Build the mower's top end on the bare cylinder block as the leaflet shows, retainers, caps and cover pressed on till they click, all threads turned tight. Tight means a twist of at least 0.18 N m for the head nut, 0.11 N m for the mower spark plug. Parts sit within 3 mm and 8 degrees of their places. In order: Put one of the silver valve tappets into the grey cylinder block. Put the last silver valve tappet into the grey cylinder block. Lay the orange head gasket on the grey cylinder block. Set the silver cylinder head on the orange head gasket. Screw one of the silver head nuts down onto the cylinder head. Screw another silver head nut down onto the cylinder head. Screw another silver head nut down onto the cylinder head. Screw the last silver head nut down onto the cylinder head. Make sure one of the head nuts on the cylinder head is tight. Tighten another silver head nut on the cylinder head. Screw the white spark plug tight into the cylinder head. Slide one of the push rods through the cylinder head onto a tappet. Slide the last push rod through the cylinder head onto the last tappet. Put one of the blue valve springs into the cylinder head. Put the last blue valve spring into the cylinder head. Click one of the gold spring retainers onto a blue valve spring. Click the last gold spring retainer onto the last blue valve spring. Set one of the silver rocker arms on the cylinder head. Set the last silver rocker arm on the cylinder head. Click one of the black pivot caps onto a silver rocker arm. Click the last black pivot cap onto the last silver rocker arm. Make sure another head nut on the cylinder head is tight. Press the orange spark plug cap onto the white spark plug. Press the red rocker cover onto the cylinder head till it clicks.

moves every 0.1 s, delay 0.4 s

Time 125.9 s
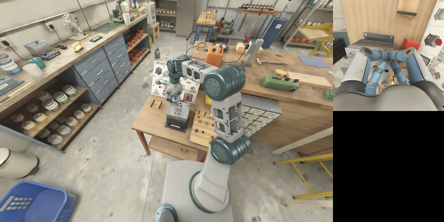C553 R508644384500600500587500550016t500483656i517500657m500517656r482500656e542560323

R501499500500531500500
R500499500500525500500
hold
R501499500500504501500
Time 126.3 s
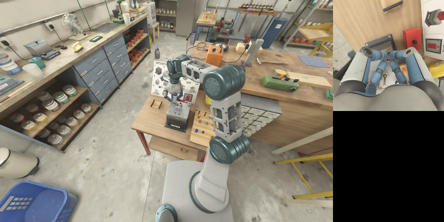C553 R508645384500600500600500507016t500483656i517500657m500517656r482500656e542559323

hold
R500500500500500500500
hold
hold
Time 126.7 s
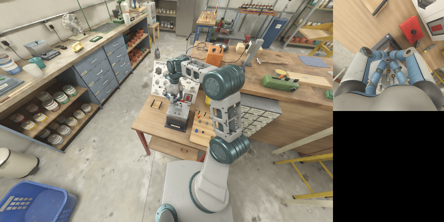C553 R508645384501600500597499475016t500483656i518500657m500517656r481500656e541559323

hold
hold
Rt500517490i471500481m500471481r528500482
Rt500499500i499500500m500499500r499500500
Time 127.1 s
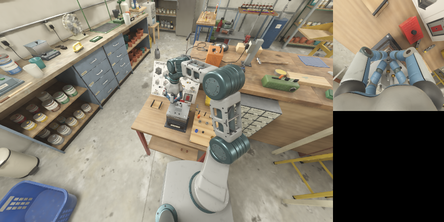C553 R508645384500600500597500476016t500483656i518500657m500517656r482500656e542559323

Rt500498500i502500500m500502500r498500500
Rt500497500i504500500m500504500r497500500
Ri502500499
hold
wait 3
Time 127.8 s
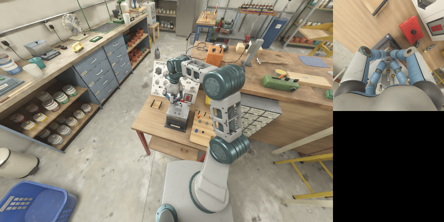C553 R508644384500600500597500475022t500480656i521500657m500520657r478500657e542559323

hold
R500499500
hold
Ri502500500m500501500
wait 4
R500501500
hold
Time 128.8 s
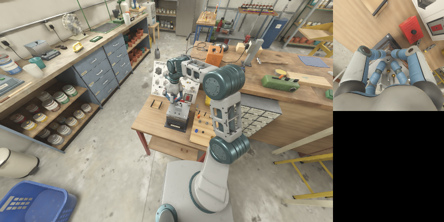C553 R508644384500600500597500475025t500479656i523500657m500523657r477500656e542559323

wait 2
R500489500500498500500t500499500i501500500m500501500r499500500
R503477498500494500500
R519471493500482500500t500497500i502500500m500502500r498500500
R537472487500469500500t500496501i502500501m500503501r497500501
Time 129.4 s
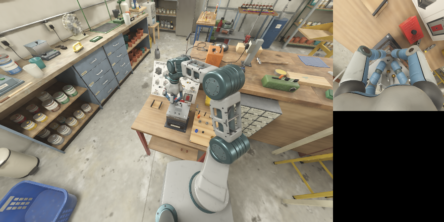C553 R508645384500600500597500475025t500479656i523500657m500523657r477500656e542559323

R552481482500459500500
R559492479499452500500t500497502i502500501r497500501
R560502478499449500500t500498501m500502500
R559508479499448499500
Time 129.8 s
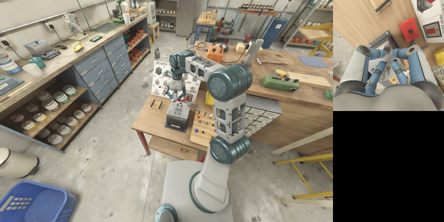C553 R513635382500600500600500494028t500477656i525500657m500524657r476500656e545557320

R556514480500448499500i501500500
R553519481499448500500t500499500i501500500m500501500r499500500
R551526482499449500500i501500500
R548533483500449500500t500499500i501500500m500501500r498500500
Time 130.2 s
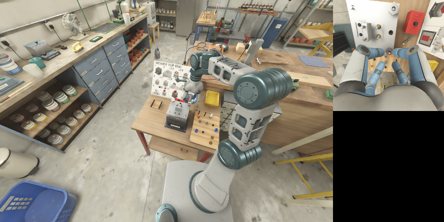C553 R537633373500600500580500560034t500473658i527500658m500527658r473500657e559552308

R541543485500449500500i501500500r499500500
R534551487500450499500t500499500i501500500m500501500r499500500e514511506
R523554492500455499500i501500500
R513552495500463500500t500499500i501500500m500501500r499500500
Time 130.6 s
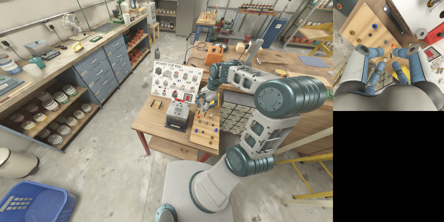C553 R560643365500600500517500599036t500472658i527500658m500528657r472500657e570551299

R505542498500477500500i501500500m500501500
R501528500501489500500
R500513500
R499504500
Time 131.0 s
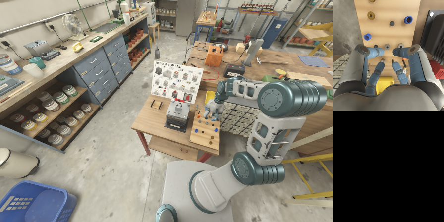C553 R573664360500600500450500586038t500471658i528500658m500528657r471500658e576555301

R499500500500500499500
hold
hold
R500506501t500502499i498500499m500498499r502500499
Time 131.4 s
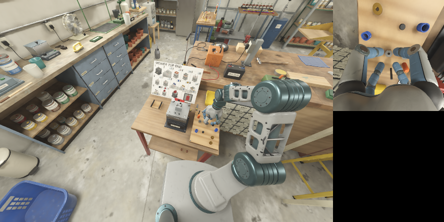C553 R574675359500600500437500577040t500471658i529500658m500529658r471500658e577559307

R500513501t500501500i499500500m500499500r501500500
R499516501t500504499i494500498m500494498r506500498
R499515500t500503500i497500500m500497500r503500500
R500512499t500503499i495500499m500496499r505500499
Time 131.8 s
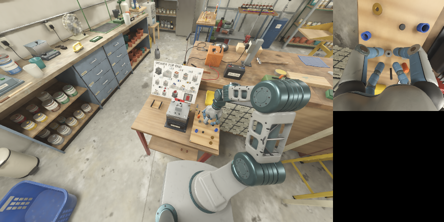C553 R574675359500600500437500577039t500471658i529500658m500529658r471500658e577559307

R500508500t500501501i500500501m500500501r500500501
R500504500t500504499i495500498m500495498r505500498
Rt500499501i501500501m500501501r499500501
Rt500499500
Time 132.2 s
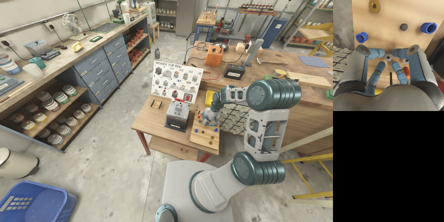C553 R574681360500600500437500577032t500474657i525500657m500525657r475500657e576562311

Rt500504500i498500501m500498501r502500501
Rt500505500i496500500
Ri495500500m500496500r504500500
Rt500504500i495500500m500496500r504500500
Rt500505500i496500500m500496500r504500500
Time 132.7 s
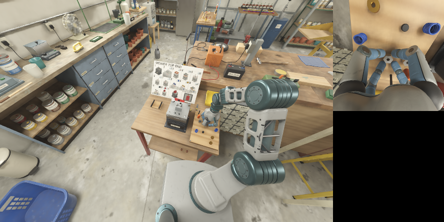C553 R574683360500600500437500577030t500475657i524500657m500524657r476500657e576563313

Rt500502499i497500499m500497499r503500499
Rt500506497i490500495m500490495r510500495
Rt500510494i484500491m500483491r516500491
Rt500511494i482500490m500482490r517500490
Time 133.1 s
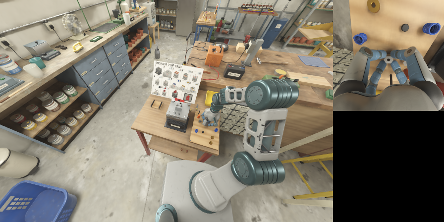C553 R574683360500600500437500577022t500480658i520500658m500521657r479500657e576563313

Ri483500491m500483491r517500491
hold
Rr516500492
hold
R500498500
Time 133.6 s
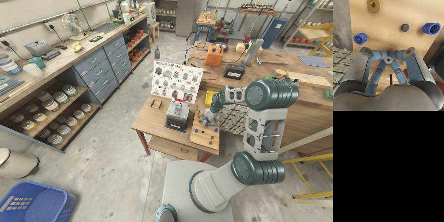C553 R574683360500600500437500577019t500482657i518500657m500520657r481500657e576563313

R500490500500497500500
R499479500500492500500
R497465500500483500500
R493453500500474500500
R484446500500466500500
R475445499499461500500
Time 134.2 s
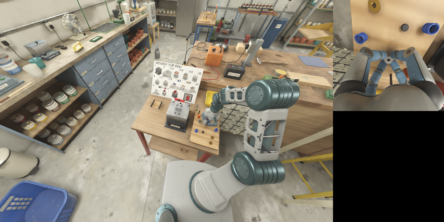C553 R574681360500600500435500576018t500482657i518500657m500519657r481500657e576562311

R466448499499457500500
R459452500499454500500
R454458500499452500500
R450463500499452500500
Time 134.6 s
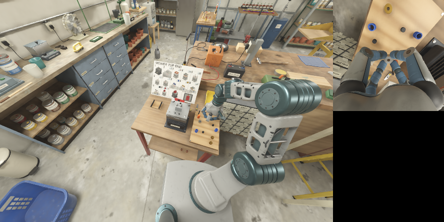C553 R570663360500600501413500549018t500482657i518500657m500519657r481500657e575555301

R447468500500452500500
R444472499500452500500
R442478499500453500500
R440483500499454500500
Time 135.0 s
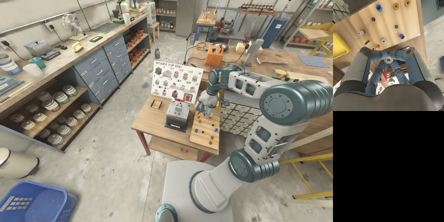C553 R554642359500600500401500484018t500482657i518500657m500519657r481500657e571551294

R438491500499455500500
R439501499500458500500
R451516499500465501500e474510518
R466528500500472501500
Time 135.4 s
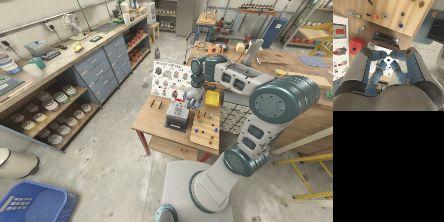C553 R530629359500600501435501424018t500482657i518500657m500519657r481500657e564550297

R483529500500481501500
R494523500501490501500
R500512500
R502504500
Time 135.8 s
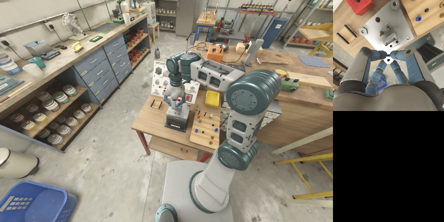C553 R506630359501600500491500400018t500482657i518500657m500519657r481500657e552553305

R501500500500500500500
R500500500
hold
hold
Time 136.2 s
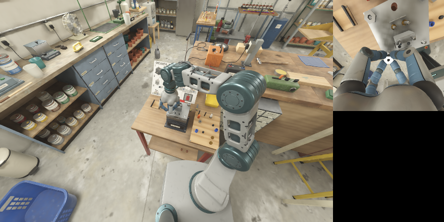C553 R501640359500600500510500401018t500482657i518500657m500519657r481500657e548555308

R500501500
R500503500
R500505500
R500505500
R500504500
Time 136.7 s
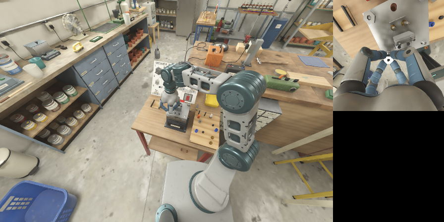C553 R501640359500600500510500401018t500482657i518500657m500519657r481500657e548555308

R501504500
R501504500
R500504500
R499504500
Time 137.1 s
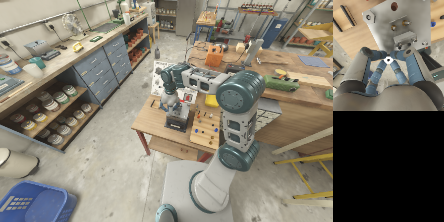C553 R501642359500600500510500401018t500482657i518500657m500519657r481500657e547556308

R500504500
hold
hold
R500503500500523500500
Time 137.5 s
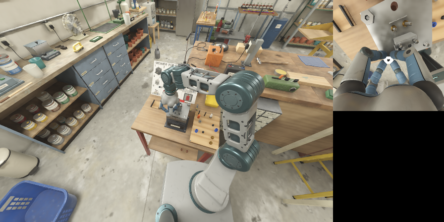C553 R501643359500600500510500401018t500482657i518500657m500519657r481500657e547556308

R500503500500547500500
R500503500500557500500
R500503500500553500500t500507497i487500493m500487494r512500494
R500503500500534500500t500502499i495500498m500496498r504500498
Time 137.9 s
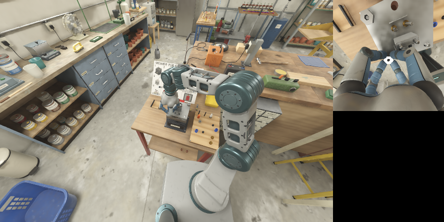C553 R501644359500600500510500401018t500482656i518500657m500519657r481500657e547556309

Rt500499500i501500500m500501500r499500500
R500503500499503500500t500497500i503500500m500503500r497500500
hold
hold
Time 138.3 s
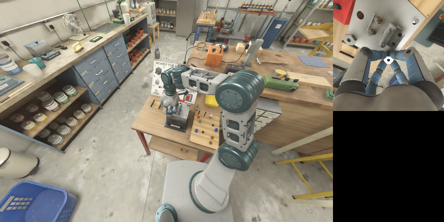C553 R501644359500600500442500419018t500482657i518500657m500519657r481500657e547555308

R500498500
R500492500t500504499i493500498m500493498r506500498
R499486500t500503501i496500501m500497501r503500501
R499487500t500503501i501500501m500497501r503500501
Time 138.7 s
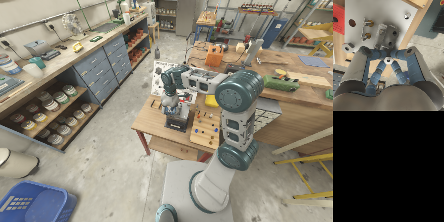C553 R501645359500600500432500426024t500479657i521500657m500522657r478500657e547556309

R500493500t500501499i497500498m500498499r502500499
Rt500506497i490500496m500491496r509500496
Rt500503500i497500500m500497500r503500500
R500504500t500502500i498500499m500497499r503500499
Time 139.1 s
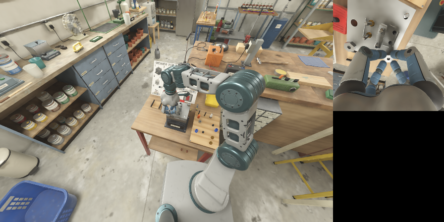C553 R501642359500600500432500426020t500481657i519500657m500519656r481500656e547555308

R500508500500504500500t500504498i494500496m500492496r507500496
R500507500500523500500t500499500i500500501m500500501r500500501
R500503500500543500500t500503499i494500498m500495498r505500498e500504501
R500503500500554500500t500507497i488500494m500489494r511500494
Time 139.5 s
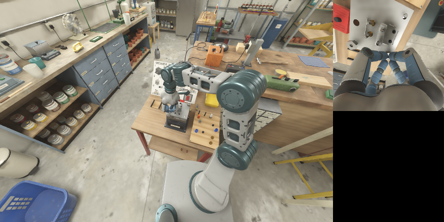C553 R501640359500600500432500426010t500485655i513500655m500514655r486500655e547555308

R500504500500556500500i486500493m500487493r513500493
R500504500500556500500
R500504500500557500500
R500504500500557500500
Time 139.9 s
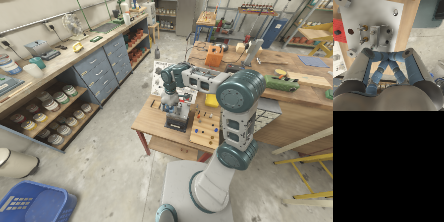C553 R501641359500600500413500451007t500487655i513500655m500513655r487500655e547555308

R500504500499556500500
R500504500499556500500
R500504500500556500500
R500504500500557500500e501504500
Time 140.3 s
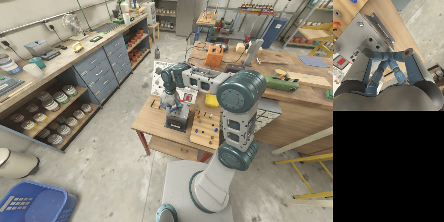C553 R501641359500600501405500531006t500487655i513500655m500513655r487500655e547555308

R500504500500557500500e500504501
R500504500500556500500
R500504500500556500500
R500504500500556500500
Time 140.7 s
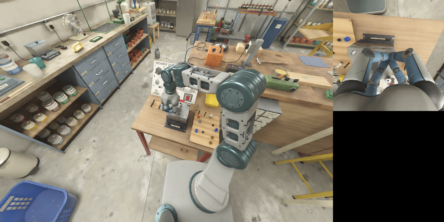C553 R501641359500600500458500591006t500487655i513500655m500513655r487500655e547554308

R500504500499557500500
R500504500499557500500
R500504500500556500500
R500504500500556500500
